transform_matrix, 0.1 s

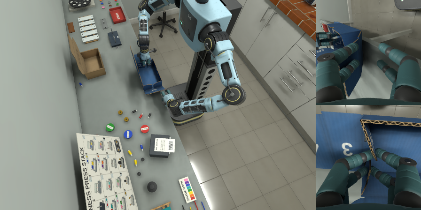R 373 -93 903, 8 0 -100, -4 100 0, 0, tips 18 5 125, 19 18 129, -19 6 126, -19 -7 125. L 330 227 917, 0 -80 -61, 1 61 -80, 35, tips 18 26 131, 19 -25 131, -19 -26 131, -19 25 131. Base. Camera 547 744 1883, -14 -43 -89, -94 34 -2
right matrix: -0.996 -0.039 0.076 0.373 -0.039 0.999 0.005 -0.093 -0.076 0.002 -0.997 0.903; gripper: 0.000; thumb: 0.018 0.005 0.125; index: 0.019 0.018 0.129; middle: -0.019 0.006 0.126; ring: -0.019 -0.007 0.125
left matrix: -1.000 0.006 -0.005 0.330 0.008 0.606 -0.795 0.227 -0.002 -0.795 -0.606 0.917; gripper: 0.035; thumb: 0.018 0.026 0.131; index: 0.019 -0.025 0.131; middle: -0.019 -0.026 0.131; ring: -0.019 0.025 0.131
base: 0.000 0.000 0.000

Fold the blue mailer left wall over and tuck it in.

right matrix: -0.996 -0.037 0.082 0.373 -0.038 0.999 -0.002 -0.093 -0.082 -0.005 -0.997 0.897; thumb: 0.019 0.021 0.113; index: 0.019 -0.005 0.120; middle: -0.019 -0.007 0.118; ring: -0.019 0.007 0.118
left matrix: -1.000 0.006 -0.005 0.365 0.007 0.604 -0.797 0.198 -0.002 -0.797 -0.604 0.940; thumb: 0.018 0.025 0.131; index: 0.019 -0.026 0.131; middle: -0.019 -0.027 0.131; ring: -0.019 0.026 0.131
